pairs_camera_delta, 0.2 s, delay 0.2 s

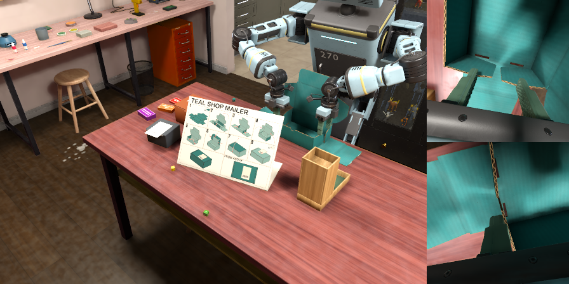R 308 -116 1774, 8 85 53, 70 32 -63, 0. L 497 -58 1637, 2 82 57, 70 -41 58, 61. Base. Camera 1006, -3 -81 -58

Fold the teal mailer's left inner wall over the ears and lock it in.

R: position x=+30 y=+25 z=-34 rotation rx=+0.1 ry=+0.0 rz=-0.1 grip=+1 | L: position x=+0 y=+9 z=+4 rotation rx=+0.7 ry=+0.5 rz=-0.4 grip=+1 | base forward=+0 left=+0 turn_left=+0.0
